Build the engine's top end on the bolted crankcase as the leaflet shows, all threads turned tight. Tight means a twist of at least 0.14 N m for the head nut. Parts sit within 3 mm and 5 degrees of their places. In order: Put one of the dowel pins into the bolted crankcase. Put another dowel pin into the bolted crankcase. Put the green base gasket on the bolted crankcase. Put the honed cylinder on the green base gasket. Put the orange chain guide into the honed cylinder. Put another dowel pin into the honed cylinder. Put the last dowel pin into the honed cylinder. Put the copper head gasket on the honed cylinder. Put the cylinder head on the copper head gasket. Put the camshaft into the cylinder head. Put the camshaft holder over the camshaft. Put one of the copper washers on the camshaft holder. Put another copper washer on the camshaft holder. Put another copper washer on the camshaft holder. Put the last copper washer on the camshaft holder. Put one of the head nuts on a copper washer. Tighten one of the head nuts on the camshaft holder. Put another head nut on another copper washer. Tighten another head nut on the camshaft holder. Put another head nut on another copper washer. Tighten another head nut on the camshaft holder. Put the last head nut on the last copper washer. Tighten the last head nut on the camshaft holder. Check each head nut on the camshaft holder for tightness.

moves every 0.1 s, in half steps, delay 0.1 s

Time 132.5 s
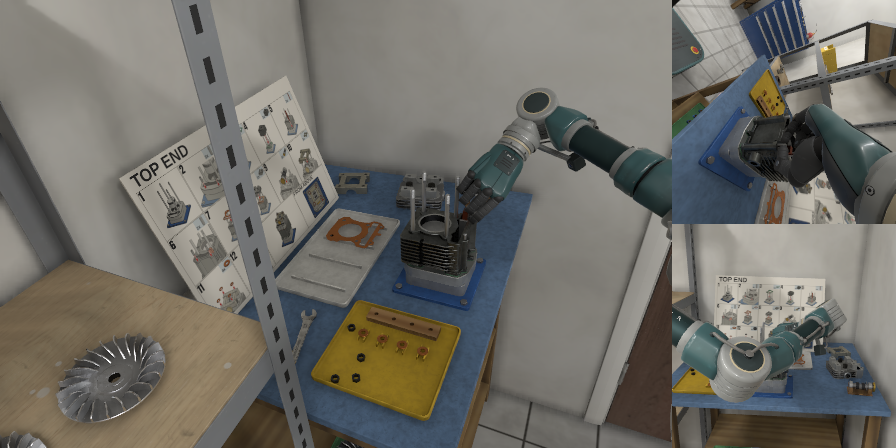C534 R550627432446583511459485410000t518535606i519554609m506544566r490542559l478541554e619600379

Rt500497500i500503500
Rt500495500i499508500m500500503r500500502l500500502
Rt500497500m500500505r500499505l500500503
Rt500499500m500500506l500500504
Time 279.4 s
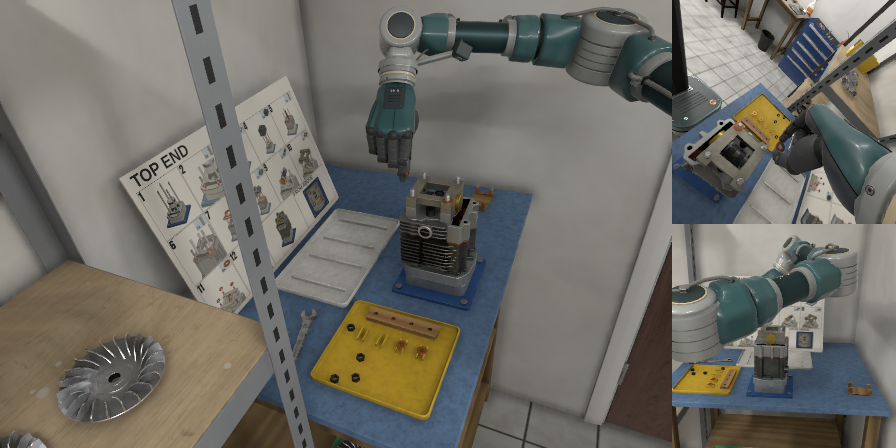C534 R522596430500600498470498405007t515532624i515563625m506544572r490540565l479539558e604558440

R526520555501542498500e549514509
R514528529500528500500e534514506
R506520509502516501500
R503508499
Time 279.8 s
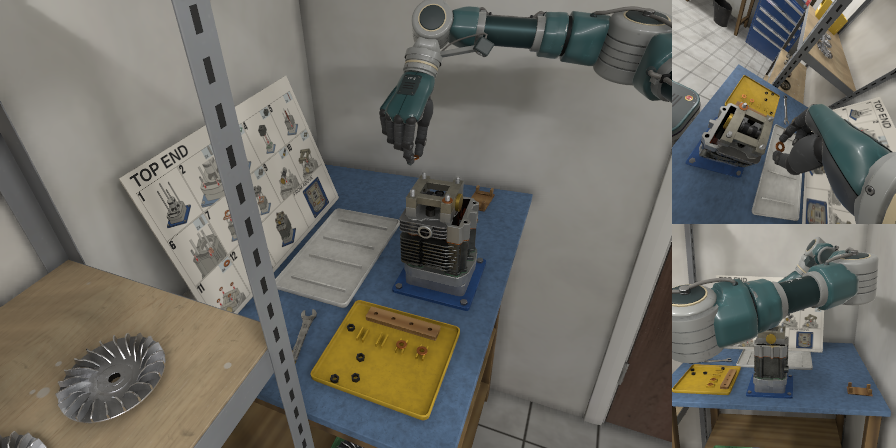C534 R527597443500600498443499418007t515532624i515563625m506544572r490540565l479539558e616560442

hold
hold
hold
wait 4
R511506488
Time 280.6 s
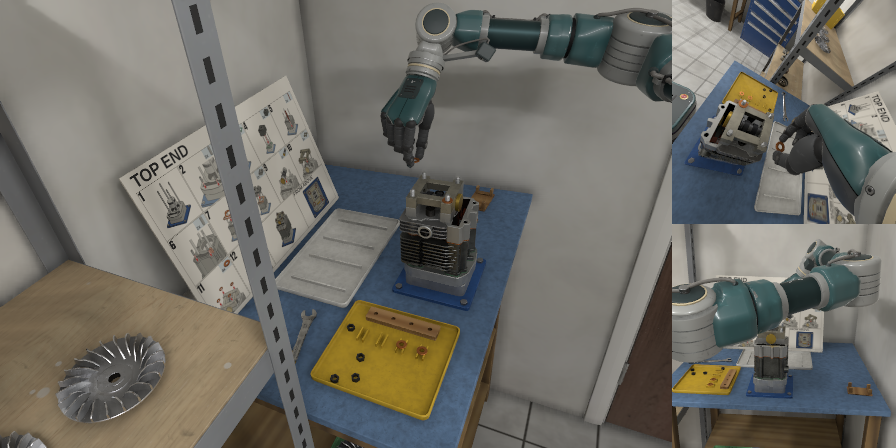C534 R527599444499600499439499421007t515532624i515563625m506544572r490540565l479539558e617561443

R519512482
R519512482
R513508487
R506506492
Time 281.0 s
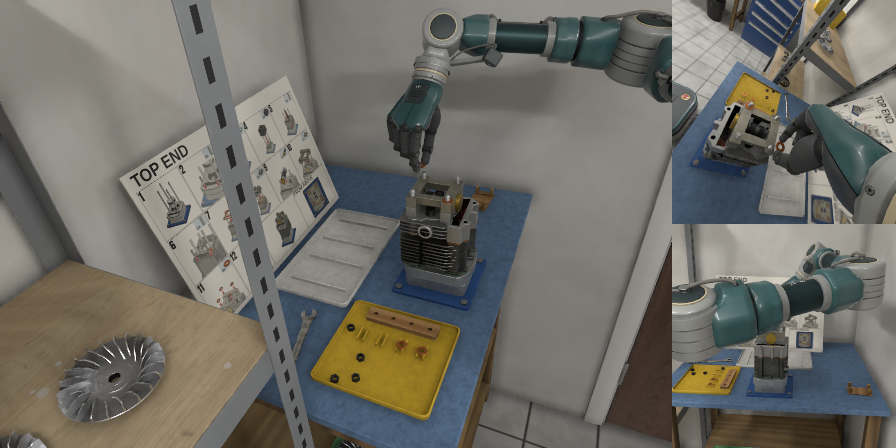C534 R530601442499600499439499421007t515532624i515563625m506544572r490540565l479539558e620562443

R503508495
R502508497
R501508498
R499506497
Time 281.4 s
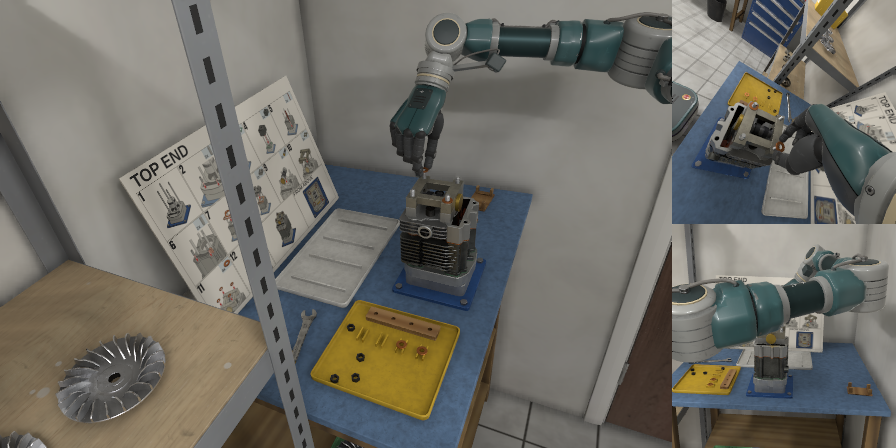C534 R531603441499600499439499421007t515532624i515563625m506544572r490540565l479539558e622563443

R501506496
hold
hold
hold
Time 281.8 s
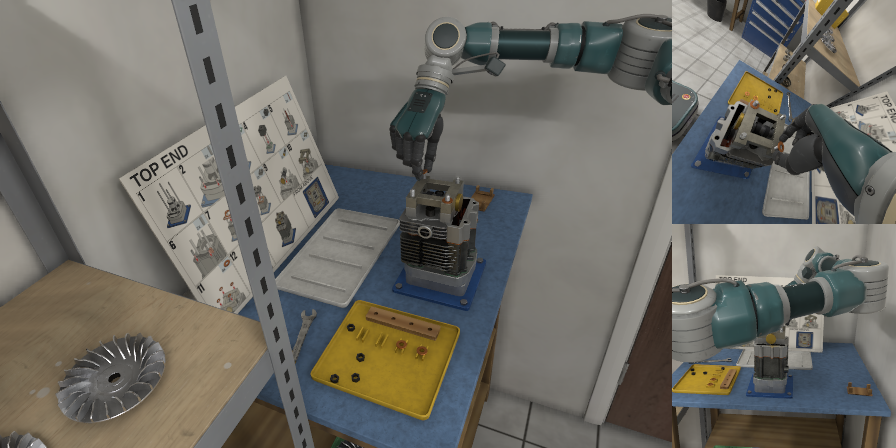C534 R531605441499600499439499421007t515532624i515563625m506544572r490540565l479539558e622563443

hold
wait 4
R504498498
hold
hold
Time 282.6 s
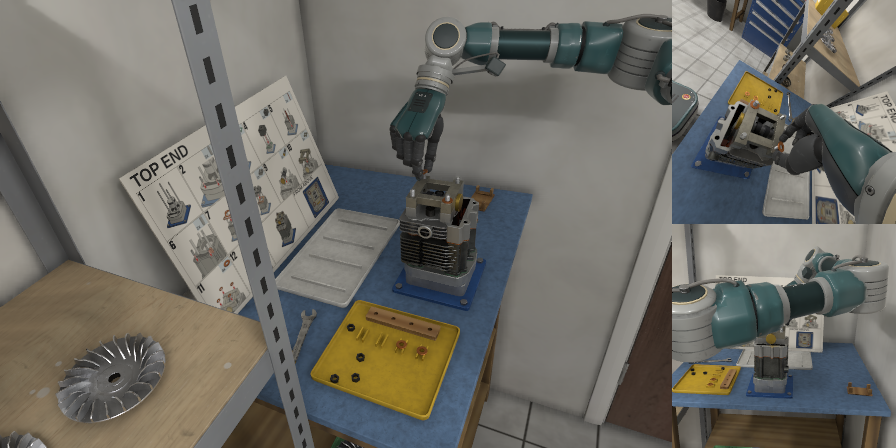C534 R531605441499600499439499421007t515532624i515563625m506544572r490540565l479539558e622563443

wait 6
R502500497
R504500498
hold
hold
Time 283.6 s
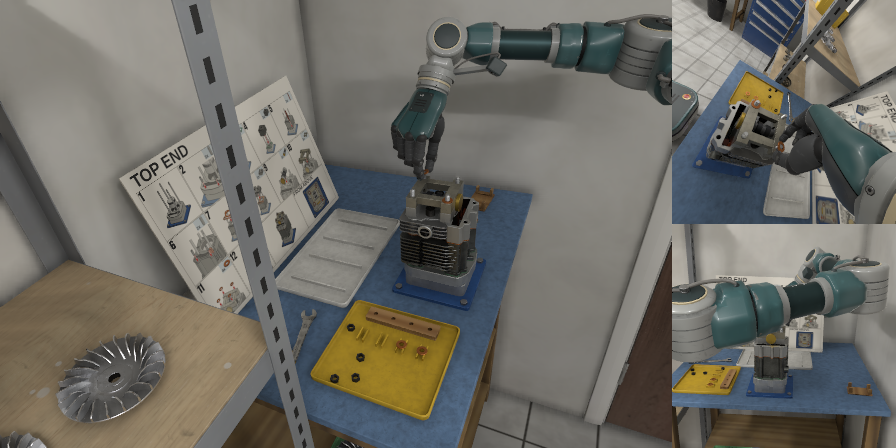C534 R531605441499600499439499421007t515532624i515563625m506544572r490540565l479539558e622564443

R499500497t500501500
hold
hold
R499498497
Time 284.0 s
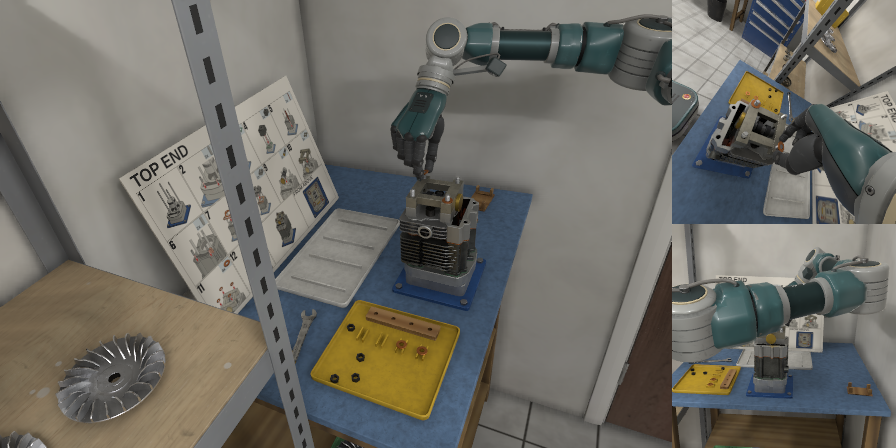C534 R531605441499600499439499421007t515532625i515563625m506544572r490540565l479539558e622564443

R501498496
R502500494
hold
hold
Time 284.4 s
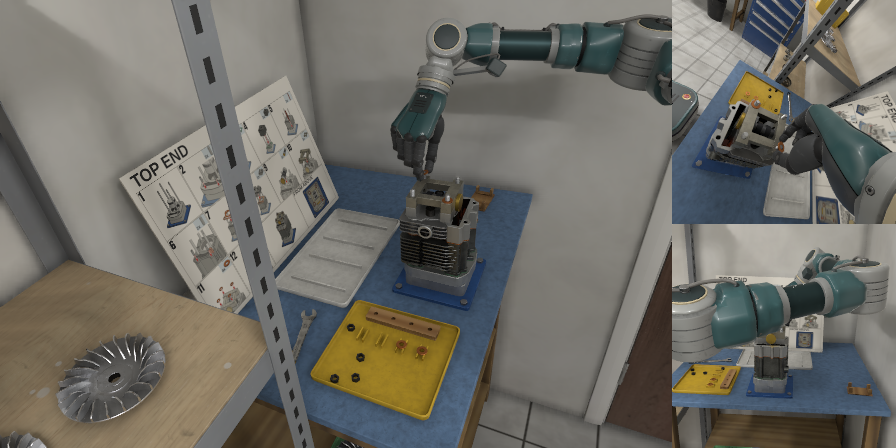C534 R531605441499600499439499421007t515532625i515563625m506544572r490540565l479539558e622564443

hold
R501500498
hold
hold
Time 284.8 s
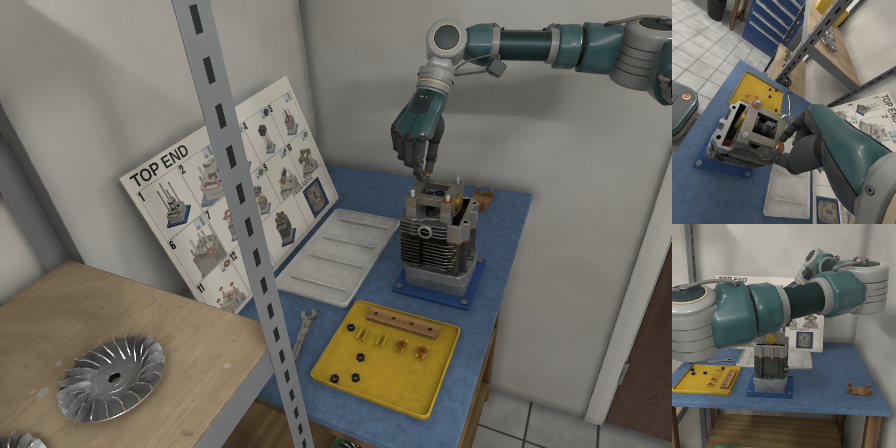C534 R531605441499600499439499421007t515532625i515563625m506544572r490540565l479539558e622564443

R502500497
hold
hold
hold
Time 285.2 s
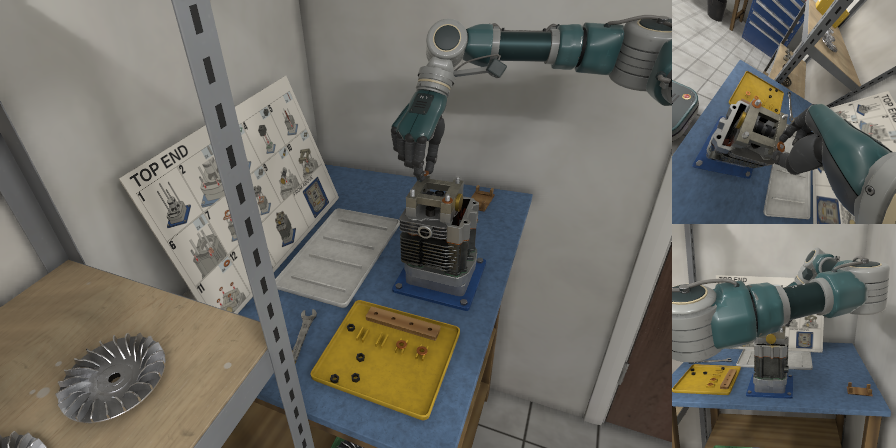C534 R531605441499600499439499421007t515532625i515563625m506544572r490540565l479539558e622564443

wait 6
Rt500501500i500499500
Rt500499500i500501500
Rt500498500i500502500
Rt500497500i500503500
hold
hold
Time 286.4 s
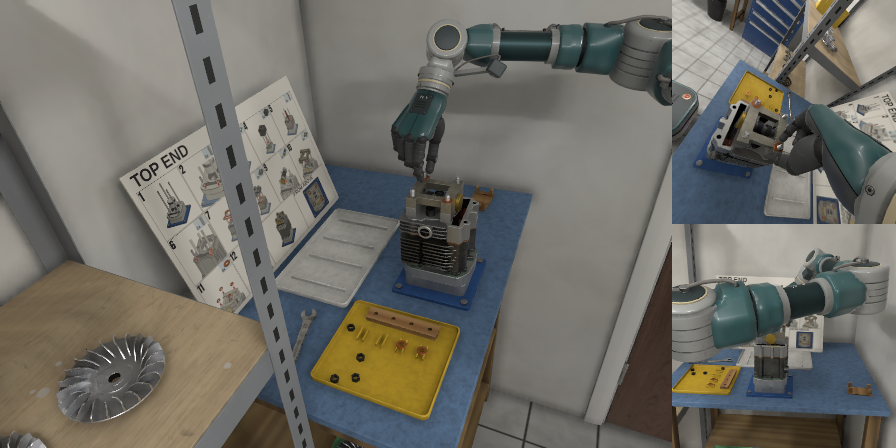C534 R531605441499600499439499421010t515530625i516565625m506544572r490540565l479539558e622564443

hold
R499494497
R499482497i499501500
R501474496t500499500i499500500m500500501
R502476497r500500501l500500501
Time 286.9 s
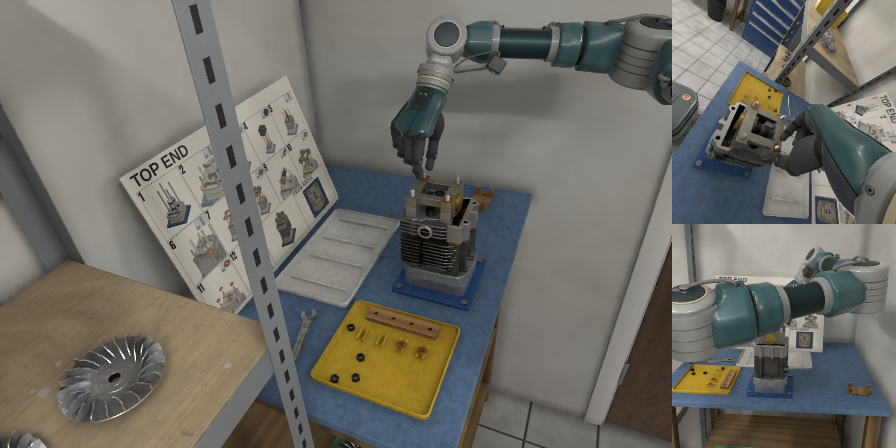C534 R531603441499600499439499421011t515529625i515566625m506544572r490540565l479539558e622563443

R501484498i500499500m500500501
R501490498m500500501
hold
hold
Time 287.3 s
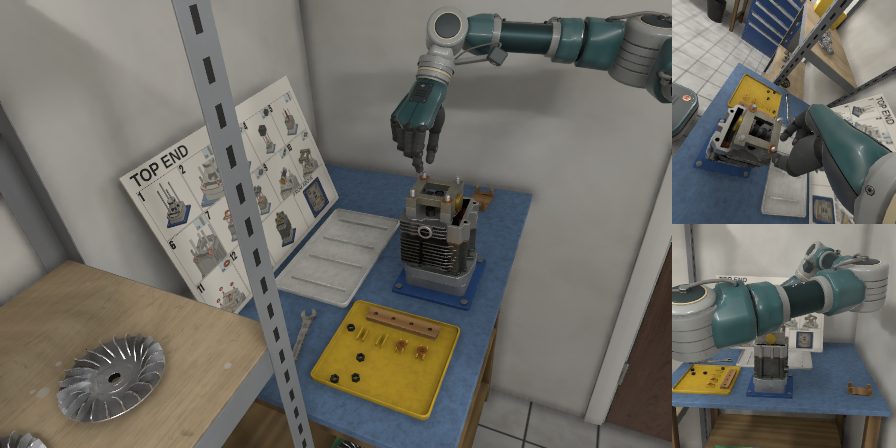C534 R531600441499600499439499421012t515528625i515565625m506544574r490540566l479539559e622563443

hold
R514492476500486500500t500501500
R525486452500472500500e506492499
R513490420500454500500e485488497
R493500392500440500500e452492497
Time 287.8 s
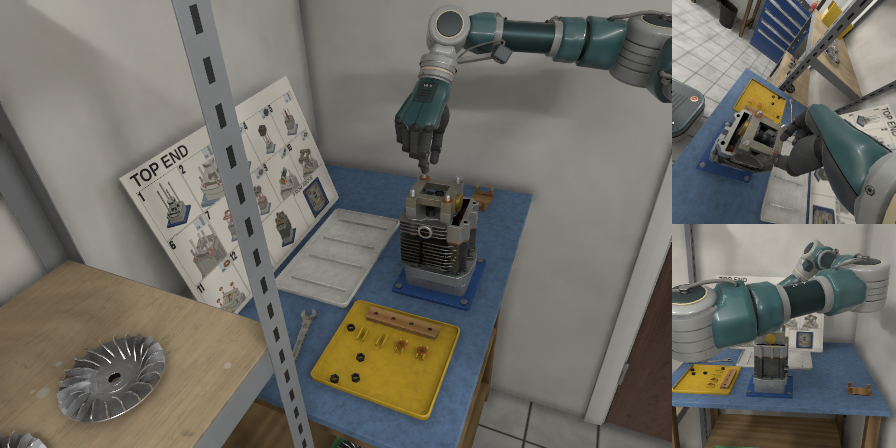C534 R534599437499600499447499415011t515528625i515565625m506544574r490540566l479539559e623562443

R469516381498434499500e423494492
R458528386498434499500e403496486
R454540392498434499500e392500478
R452548396500436500500
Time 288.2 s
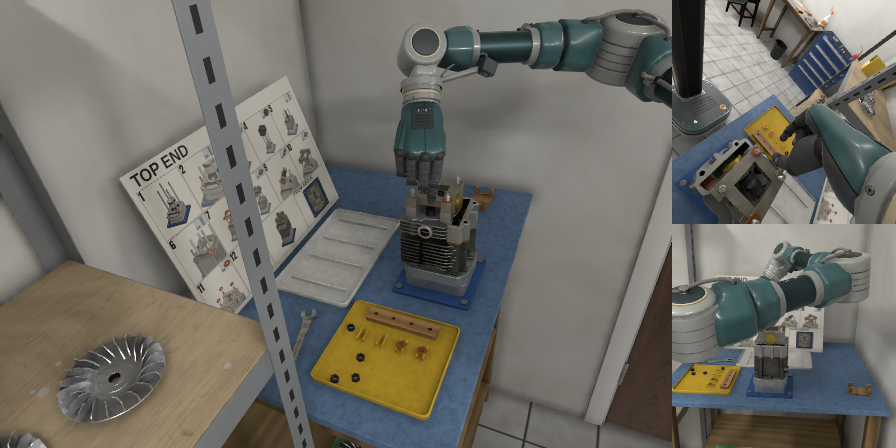C534 R529602414500600499491499400011t515529625i515565625m506544574r490540566l479539559e608560441

R452560403500436500500
R451570412499434502500
R456584422497434501500e391534444
R461594433500436500500
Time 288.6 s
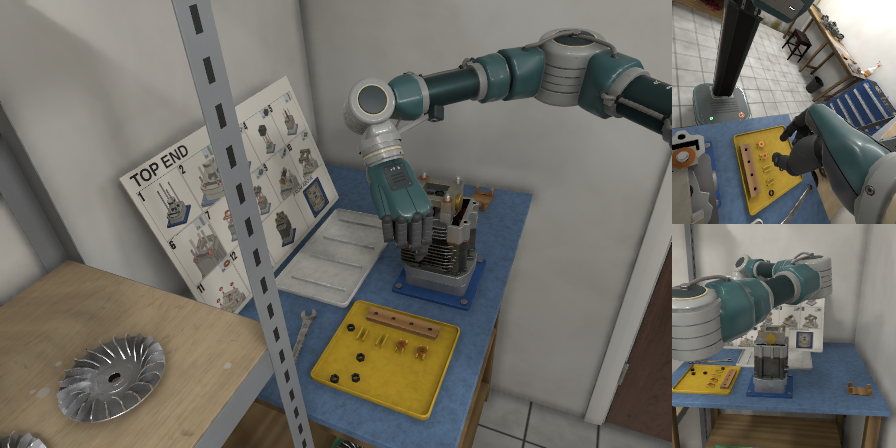C534 R520613395501600499533499406011t515529625i515565625m506544574r490540566l479539559e583564433

R471604447500436500500
R479608460500436500500e424556437
R488596475499446502500
R494574487501458503500
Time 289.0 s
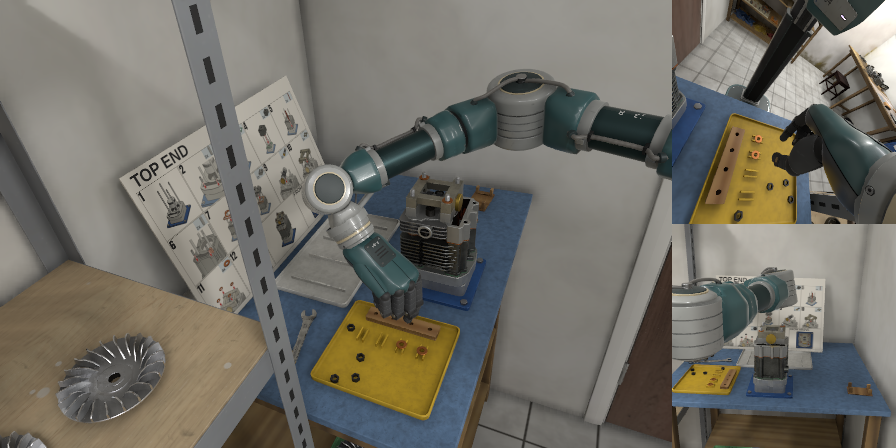C534 R511637382502600499577498436011t515529625i515565625m506544574r490540566l479539559e564574420

R499544494502476501500
R499518497500488500500
R501504498
hold
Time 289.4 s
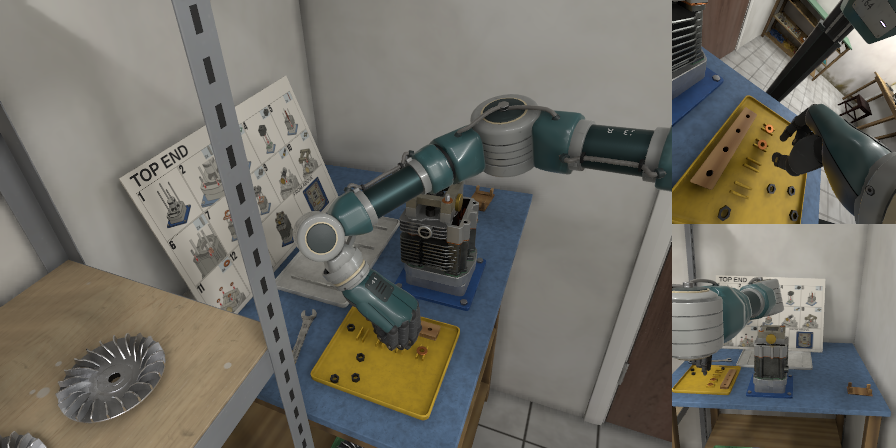C534 R510648380501600499589498454011t515529625i515565625m506544574r490540566l479539559e559580414

hold
hold
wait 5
R509512511
R516524523e509508511
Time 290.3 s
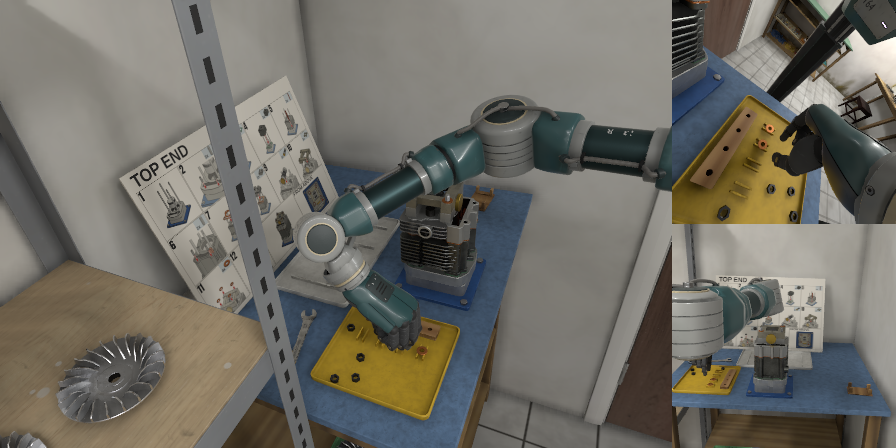C534 R510648380501600499589499454011t515529625i515565625m506544574r490540566l479539559e559580414

R516524523e508508510
R510516514e504506505
R506510506
R502508501
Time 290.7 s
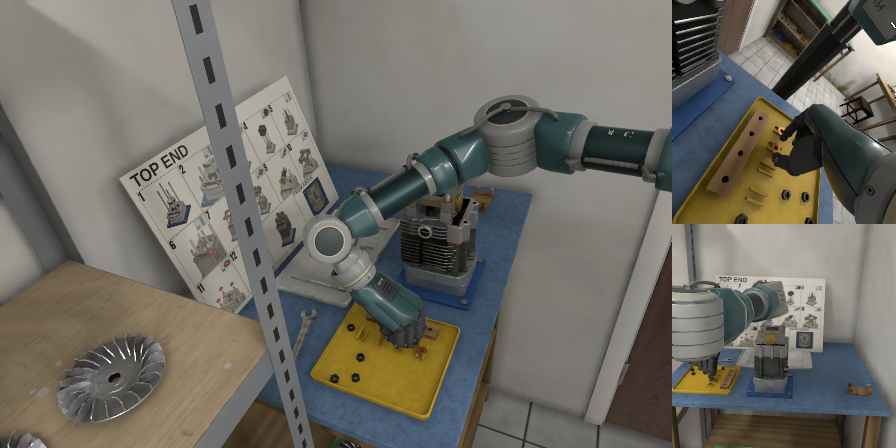C534 R513653385501600499589498454011t515529625i515565625m506544574r490540566l479539559e561581417

R501512498
R502516497
hold
hold
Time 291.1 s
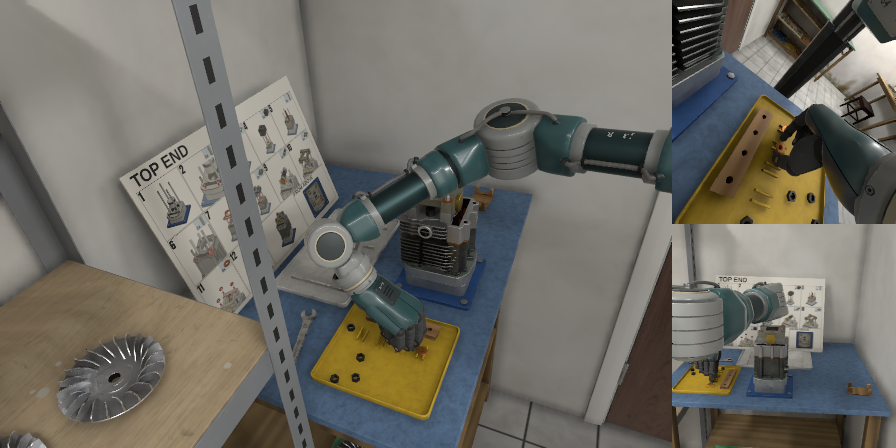C534 R513655385501600499589498454011t515529625i515565625m506544574r490540566l479539559e561583416

hold
R501500498
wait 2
Rt500505500i500495500
hold
Rt500506500i501495500
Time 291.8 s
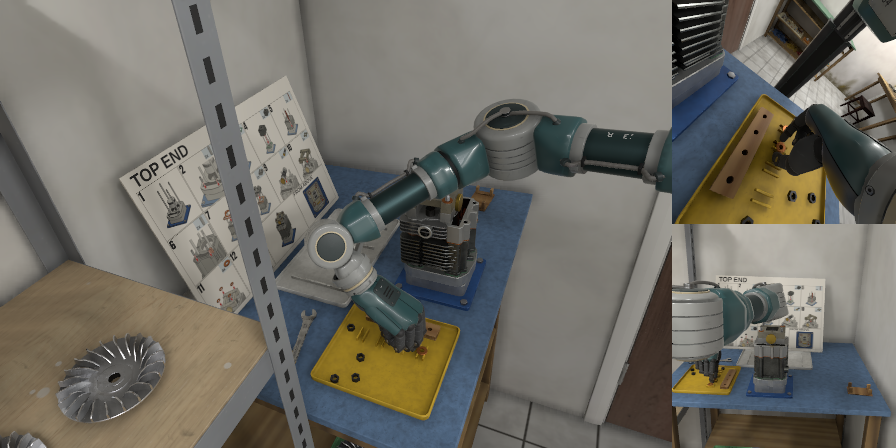C534 R513655385501600499589499454008t515530625i515563626m506544574r490540566l479539559e561583416

R502500497t500502499i500498499
Rt500502499
Rm500500499r500500499
Ri500499500l500500499
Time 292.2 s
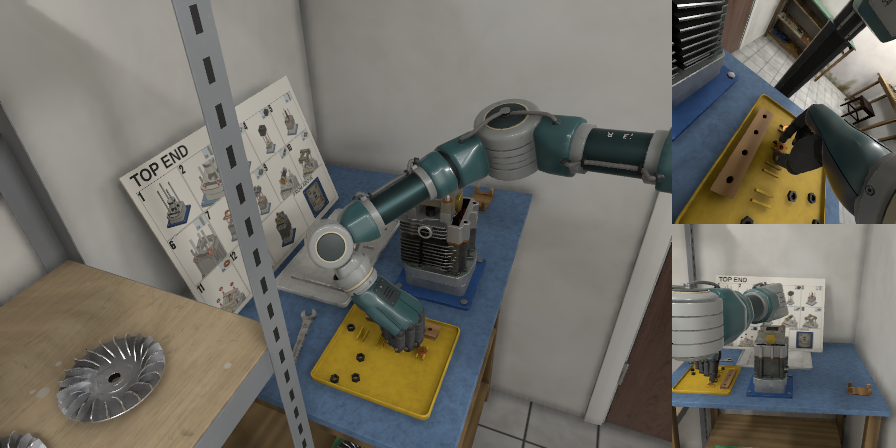C534 R513655385501600499589499454006t515531625i515561625m506544574r490540566l479539559e561583416

hold
hold
R501496498m500500499
R501490498
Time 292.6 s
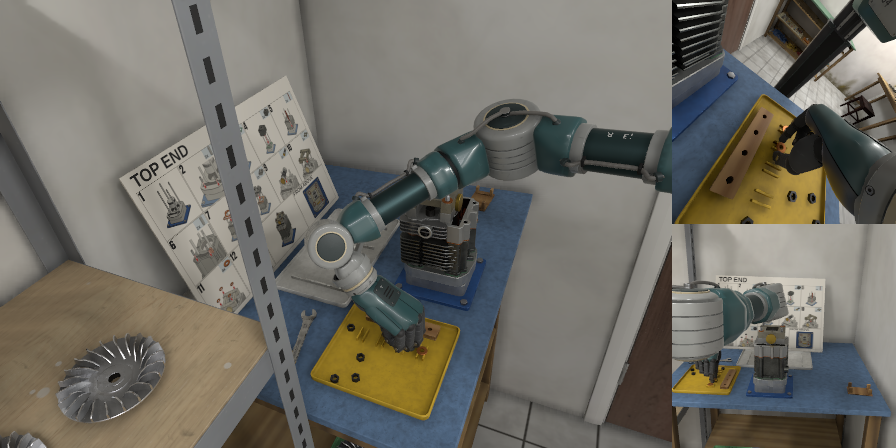C534 R513655385501600499589499454006t515531625i515562626m507544573r490540565l479539558e561583416

R499478497
R499468497502504501500
R501456498502514501500
R503442502500528500500e516470520
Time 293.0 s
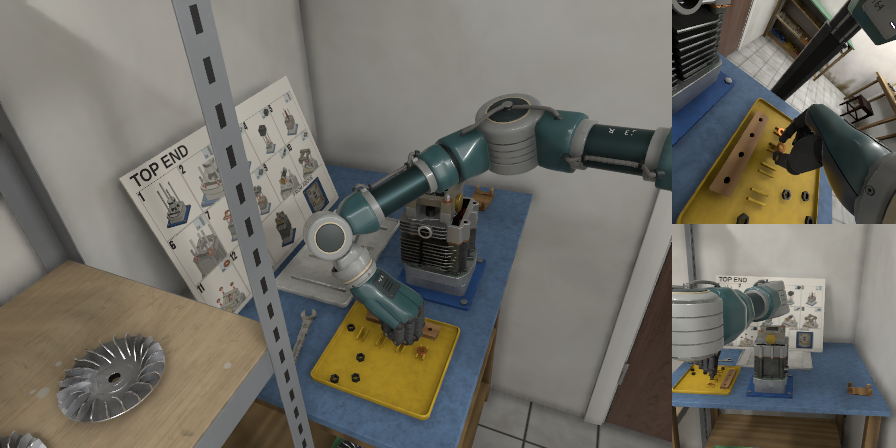C534 R513650385501600500588499452007t515532625i515562626m507544572r490540565l479539558e562581417

R506416506500546500500e534460535
R510396514500560500500e554450545
R515388524500564500500e563450549
R522390536500566500500e575452550
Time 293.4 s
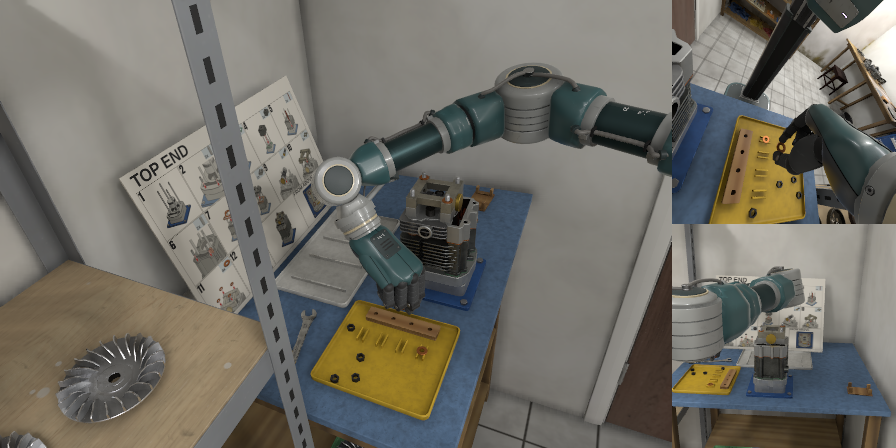C534 R514632388500600499566499424007t515532625i515562626m507544572r490540565l479539558e569572425

R528398548500566500500e589454550
R535410559500566500500
R540420570500566500500
R545434580500566500500
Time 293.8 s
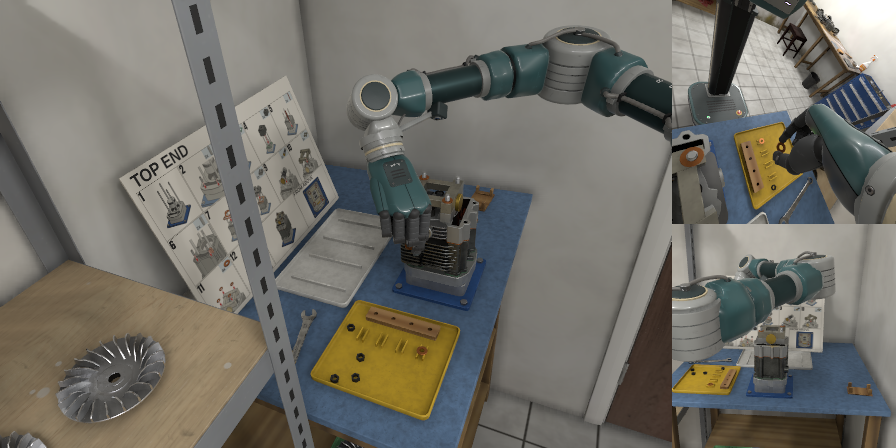C534 R521610400500600499522499402007t515532625i515562626m507544572r490540565l479539558e588563435

R551448589501564498500e611490528
R553460593501564498500e607494520
R555474594500564500500e608506514
R555484594500564500500e600514509
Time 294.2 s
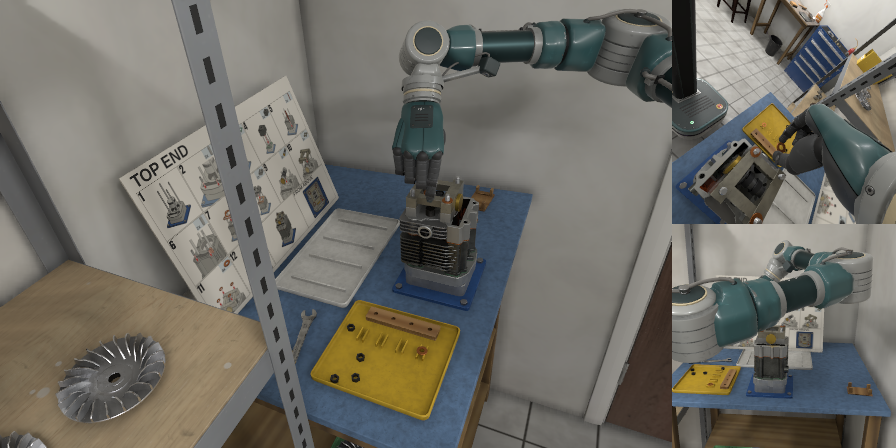C534 R530601417500600499480499402007t515532625i515562626m507544572r490540565l479539558e612560442

R548494583501554498500
R536498562501540498500t501502500
R520500535503524499500
R510500514502512501500
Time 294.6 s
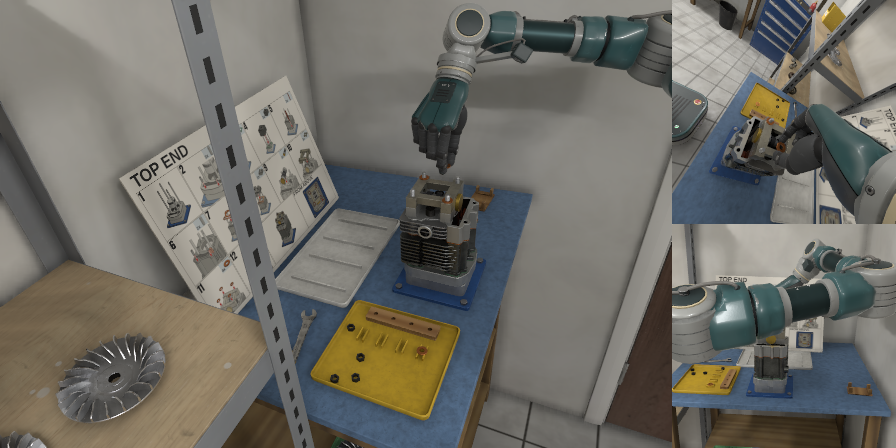C534 R540599436500600498441499419006t515532625i515562626m507544572r490540565l479539558e629563443

hold
Rt500502499
hold
hold
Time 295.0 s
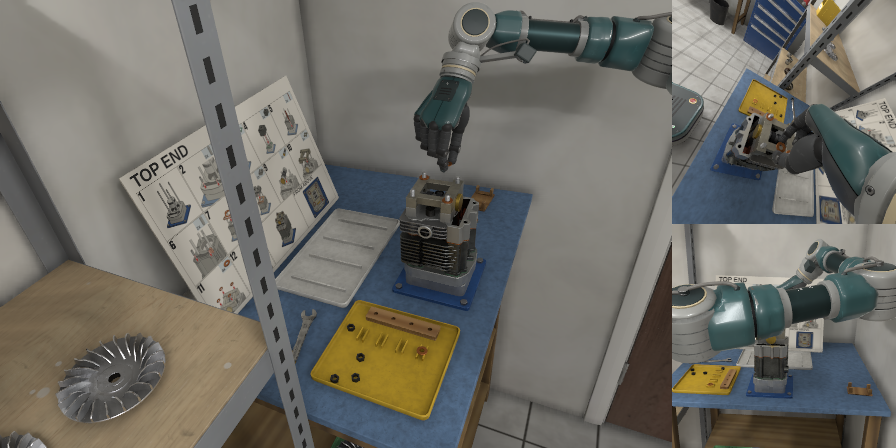C534 R541599437499600499439499421006t515532625i515562626m507544572r490540565l479539558e632564443

hold
hold
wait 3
R512504489
R524508482
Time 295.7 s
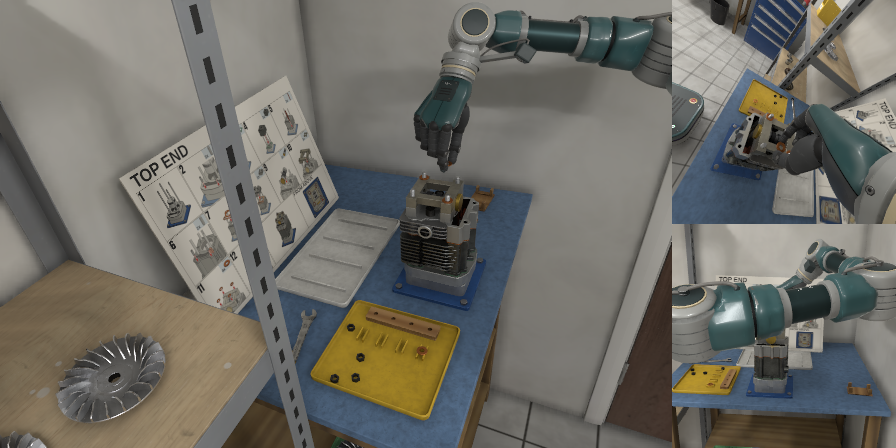C534 R541599437499600499439499421006t515532624i515562626m507544572r490540565l479539558e632564443

R525508481
R518506488
R507506493
R502508497
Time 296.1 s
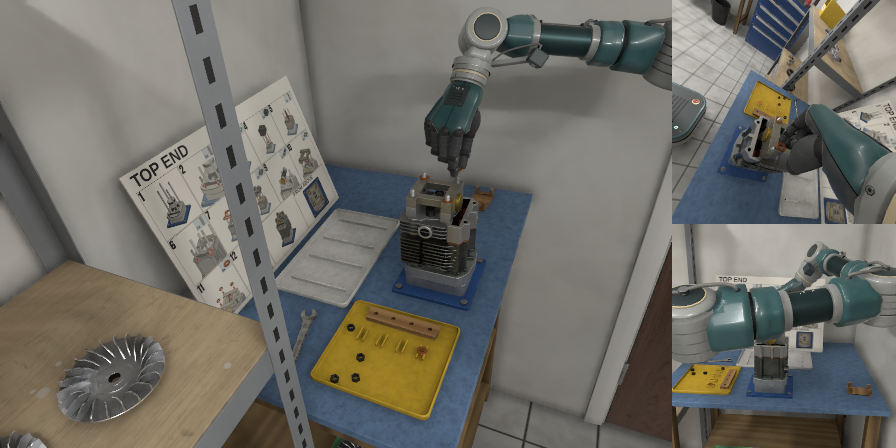C534 R545601434499600499439499421006t515532624i515562626m507544572r490540565l479539558e636566443

R501508496
R502508497
R502508497
R502506497
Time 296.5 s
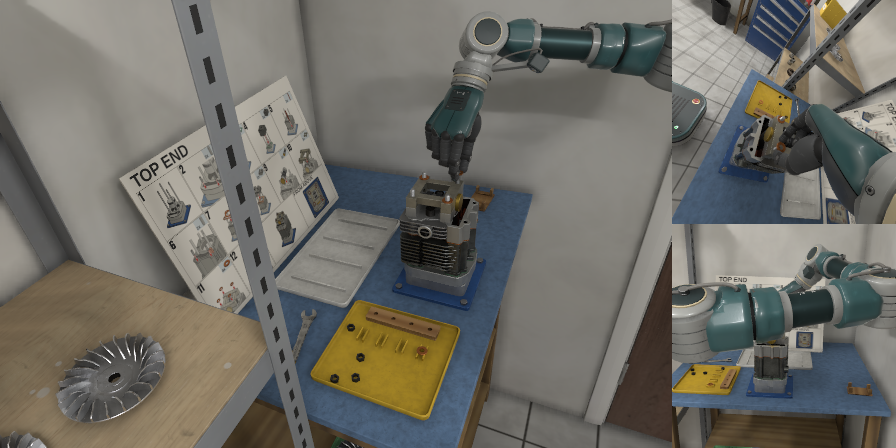C534 R545603434499600499439499421006t515532624i515562626m507544572r490540565l479539558e637566443

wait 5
R499500497
hold
hold
R502498497
R505498496
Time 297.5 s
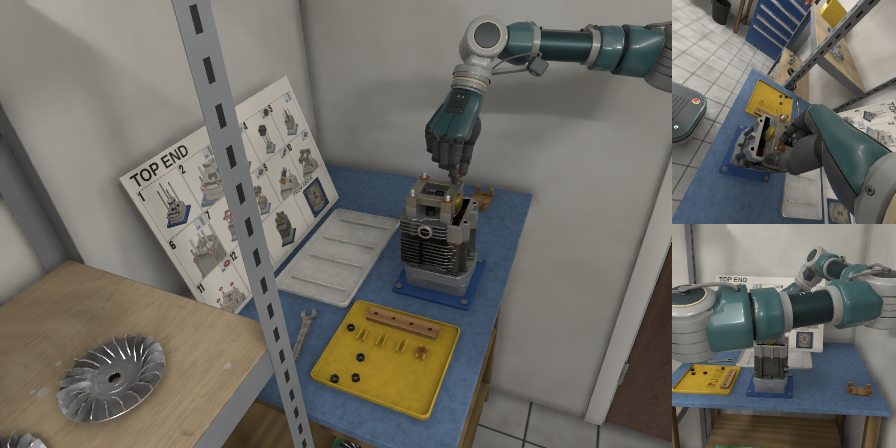C534 R545604434499600499439499421006t515532624i515562626m507544572r490540565l479539558e637567443

hold
R501500498
hold
R498500499
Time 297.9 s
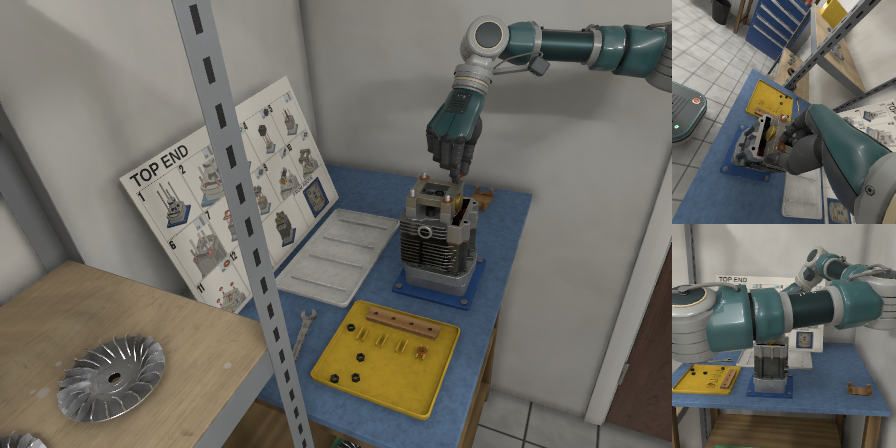C534 R546604434499600499439499421006t515532624i515562626m507544572r490540565l479539558e637567442

hold
R499498494
hold
R502500494
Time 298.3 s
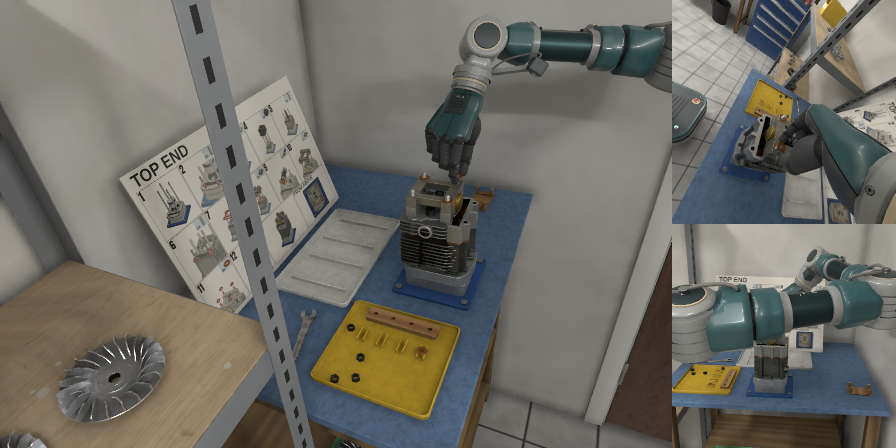C534 R545604434499600499439499421006t515532624i515562626m507544572r490540565l479539558e637567443

hold
hold
R502500497
R501500498
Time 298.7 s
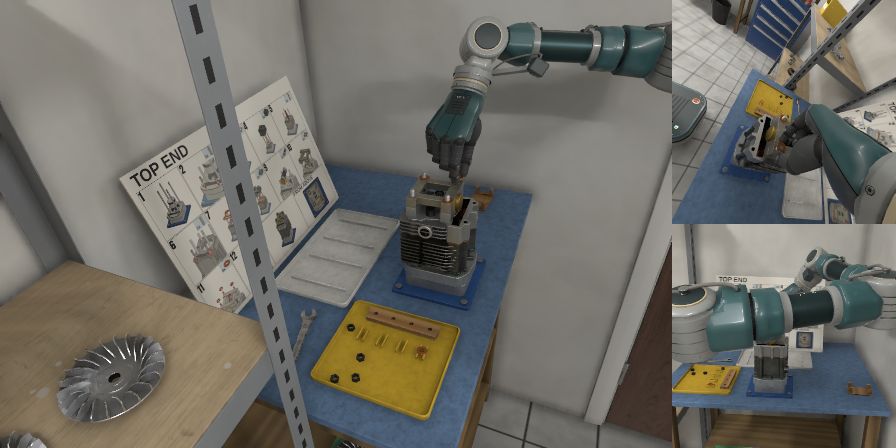C534 R546604434499600499439499421006t515532624i515562626m507544572r490540565l479539558e637567443

R501500498
R501500498
hold
hold
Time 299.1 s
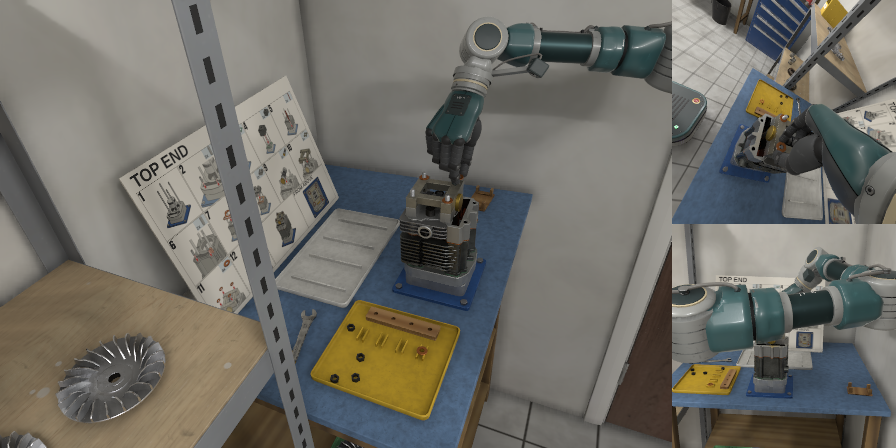C534 R546605434499600499439499421006t515532624i515562626m507544572r490540565l479539558e637567443

hold
hold
hold
Rt499501500
